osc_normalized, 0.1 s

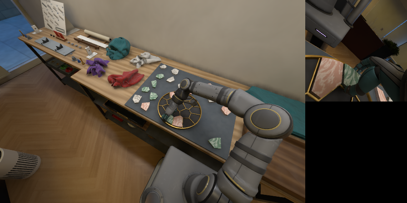R 305 268 43, -4 3 -100, -94 33 4, 46, tips 13 9 105, 18 67 106, 3 68 106. Base. Camera 2 196 635, 49 29 -82, 51 -86 0

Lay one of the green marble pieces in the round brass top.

[0.000, 0.000, -0.004, 0.000, 0.000, 0.000, 0.24, 0.000, 0.000, 0.000, 0.000, 0.000, 0.000, 0.000, 0.000, 0.000, 0.000, 0.000, 0.000]
